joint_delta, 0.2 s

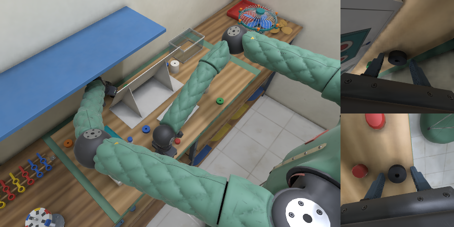R joints 84 3 -113 102 -102 69 5, 552 228 27, 0 0 -100, -99 -14 0, 60. L joints 82 28 -111 57 117 -40 -39, 1048 205 28, 28 -40 -87, 82 57 0, 60. Torso joints 774. Base. Camera 206 489 1021, 43 -37 -82, -65 -76 0

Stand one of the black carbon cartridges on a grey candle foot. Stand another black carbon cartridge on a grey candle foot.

R499500500500498499501500 L500501499503496502505500 B500500500
